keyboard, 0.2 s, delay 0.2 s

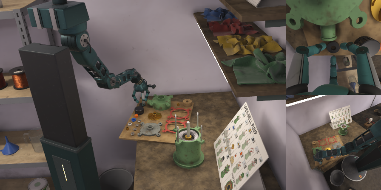R -87 998 1768, 0 100 0, -72 0 -69, 45, tips 0 -32 152, 26 15 153, -26 15 152. Base. Camera 1041, -4 47 88, 100 8 0

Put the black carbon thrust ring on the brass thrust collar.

> f7 z7
